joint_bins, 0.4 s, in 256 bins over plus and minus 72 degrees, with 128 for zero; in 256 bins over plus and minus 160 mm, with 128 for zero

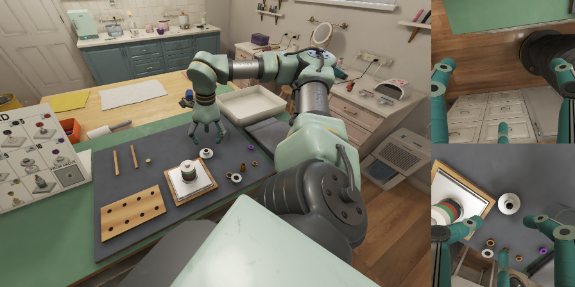R joints 115 75 -112 121 -117 108 -63, 378 -387 141, 0 1 -100, -29 -96 -1, 68, tips 0 -42 146, 37 21 147, -36 21 146. L joints -16 127 23 119 -84 91 -79, 367 354 261, 0 0 -100, 0 -100 0, 142, tips 0 82 147, 71 -41 147, -71 -41 147. Torso joints 394. Base. Head -51 45. Camera 76 -64 551, 45 -55 -71, -77 -63 0

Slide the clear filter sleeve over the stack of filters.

129 135 119 103 126 123 97 122 128 128 128 128 128 128 128 128 128 128 128 128 128 128 128 128 255 128 128 128 128 128 128 128 128 128 129 128 128 128 128 128
